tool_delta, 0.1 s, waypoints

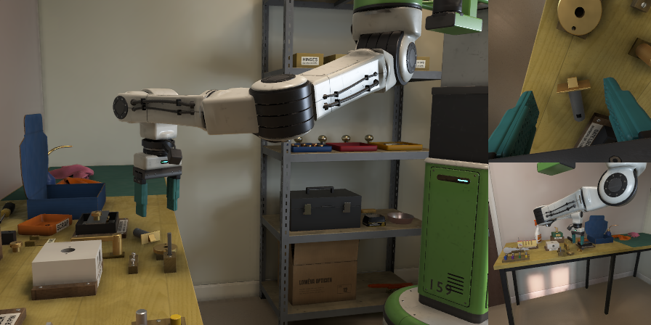R -192 231 963, -5 100 6, -72 1 -69, 69. Base. Camera 318, 0 13 99, 100 -1 0

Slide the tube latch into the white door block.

R495500515499500498473 B500500500
